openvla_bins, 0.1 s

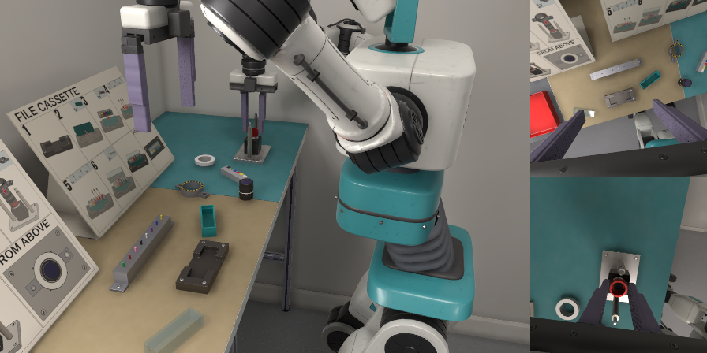R -35 -141 1319, -2 89 45, 97 12 -20, 36. L -162 -109 742, -2 90 44, 35 -41 84, 128. Base. Camera 1404, 2 -90 -44

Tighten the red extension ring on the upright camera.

128 128 128 128 91 111 71 128 128 128 128 128 128 255 128 128 128
